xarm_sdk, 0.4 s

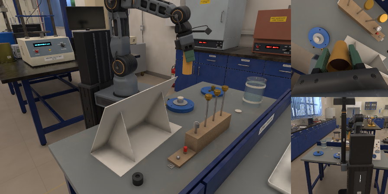R 415 51 1167, 22 13 -97, 53 -85 1, 45. Base. Camera 726 -755 1334, -53 75 -39, 83 56 -3
arm.set_servo_cartesian([414.6, 51.2, 1166.6, 179.6, -14.9, 31.8])
arm.set_gripper_position(411)
base.move(0.0, 0.0, 0.0)

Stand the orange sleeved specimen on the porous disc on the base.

arm.set_servo_cartesian([378.5, 114.7, 1098.5, 179.8, -14.9, 42.7])
arm.set_gripper_position(377)
base.move(-0.3, 0.0, 0.0)
